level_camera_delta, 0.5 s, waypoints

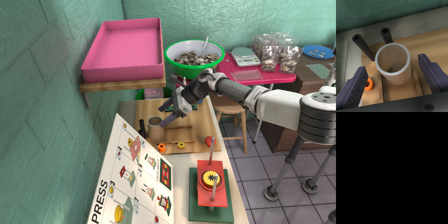R -49 562 627, -76 64 -5, -6 1 100, 76. Base. Camera 678, -3 65 76, 100 5 0

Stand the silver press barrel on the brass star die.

R471547498 B500500500
